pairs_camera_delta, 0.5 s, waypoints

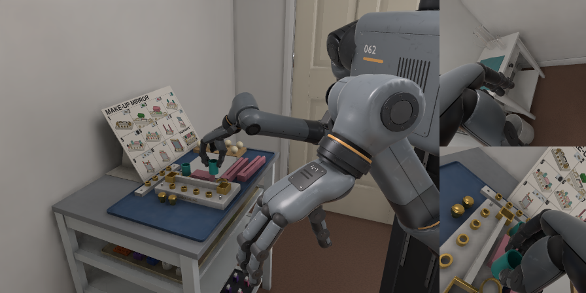R -20 53 1061, 3 92 39, -90 -15 42, 22, tips 17 29 123, 25 68 125, 6 67 124, -14 42 56. L 91 141 443, 4 92 38, 96 -14 24, 96, tips 17 13 122, 29 -106 123, 6 -107 125, -18 -107 121. Camera 1346, -4 -92 -38

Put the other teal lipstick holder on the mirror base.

R: position x=+25 y=+22 z=+14 rotation rx=-0.1 ry=+0.2 rz=-0.4 grip=-15 thumb thumb_x=+3 thumb_y=+25 thumb_z=-9 index index_x=-1 index_y=-14 index_z=-4 middle middle_x=+0 middle_y=-13 middle_z=-5 ring ring_x=+0 ring_y=+0 ring_z=+1 | L: position x=+0 y=+0 z=+0 rotation rx=+0.0 ry=-0.1 rz=+0.0
